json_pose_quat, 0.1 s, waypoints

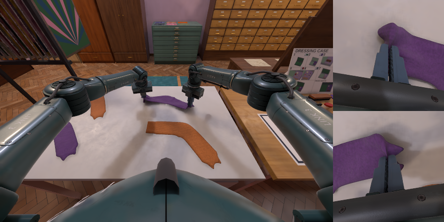R 617 -144 848, -1 0 -100, -68 -73 1, 2. L 696 147 850, 40 9 -91, 21 -98 0, 4. Base. Head 0 45. Camera 111 0 1295, 71 0 -71, 0 -100 0
{"right": {"position": [0.617, -0.144, 0.848], "rotation": [0.001, 0.931, -0.366, -0.006], "gripper": 0.002}, "left": {"position": [0.696, 0.147, 0.850], "rotation": [0.023, -0.973, -0.105, -0.206], "gripper": 0.004}, "base": [0.000, 0.000, 0.000], "head": [-0.002, 0.787]}

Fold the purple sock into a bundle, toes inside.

{"right": {"position": [0.618, -0.143, 0.873], "rotation": [-0.001, 0.929, -0.369, -0.005], "gripper": 0.004}, "left": {"position": [0.696, 0.145, 0.875], "rotation": [0.021, -0.973, -0.106, -0.203], "gripper": 0.005}}
